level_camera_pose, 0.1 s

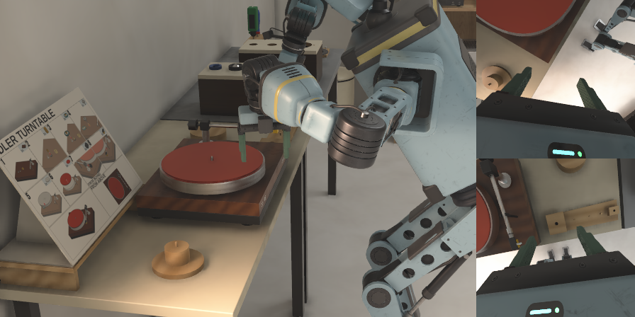R 92 638 2053, -33 94 8, 24 0 97, 80. L 34 654 1574, 0 99 10, 100 -1 8, 90. Base. Camera 856, -2 39 92, 100 5 0
R523660763467594508524500597080 L508664643500599510600499508090 B500500500

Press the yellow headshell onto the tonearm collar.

done
